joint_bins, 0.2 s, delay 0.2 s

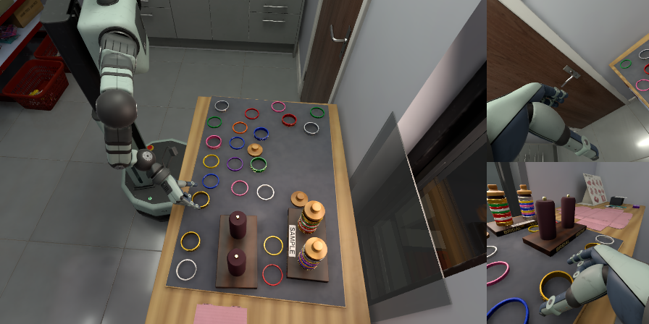R joints 154 70 -81 123 -75 44 -16, 242 -568 49, 73 1 -68, 2 -100 1, 51, tips 13 -5 105, 13 82 106, 5 37 62, -8 34 55. L joints 153 2 64 78 72 -31 -16, 499 9 432, 0 0 -100, -100 0 0, 81, tips 13 10 103, 18 -89 104, 3 -89 105, -11 -90 102. Torso joints 762. Base. Camera 312 -1023 893, 11 55 -83, 98 -18 1

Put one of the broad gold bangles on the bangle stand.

128 134 132 123 131 129 127 162 128 128 128 128 128 128 128 129 129 128 128 128 128 128 128 128 128 128 128 255 128 128 128 128 128 128 128 128 128 128 128 128 128 128 128 128
